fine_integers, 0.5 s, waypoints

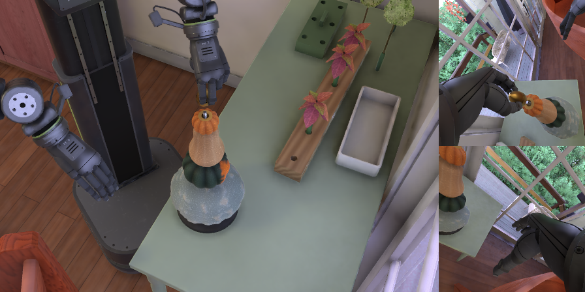R 415 -201 374, 0 1 -100, 92 39 0, 81, tips 13 -10 103, 18 89 104, 3 89 105, -11 91 102, -24 88 86. L 418 54 456, 0 0 -100, -95 30 0, 20, tips 13 -21 104, 20 -53 105, 5 -54 106, -8 -36 47, -19 -35 42. Base. Camera 961 -279 1179, -48 33 -82, 56 83 0
41463,-20068,37445,-17345,-26101,-47,8060,1260,-1044,10324,1797,8936,10412,296,8946,10538,-1094,9060,10218,-2388,8766,8589,41815,5441,45591,-18579,25325,28,1969,1311,-2126,10419,1992,-5329,10496,522,-5380,10564,-813,-3611,4670,-1851,-3531,4232,0,0,0

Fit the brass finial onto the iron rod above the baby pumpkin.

41461,-20095,37433,-17254,-26170,-116,8060,1264,-1067,10348,1790,8955,10444,300,8966,10535,-1089,9055,10222,-2311,8752,8546,41926,5409,44122,-18637,25268,28,507,1474,-3991,9900,1838,-4358,10152,480,-4379,10142,-824,-3586,4658,-1825,-3533,4226,11,-22,3
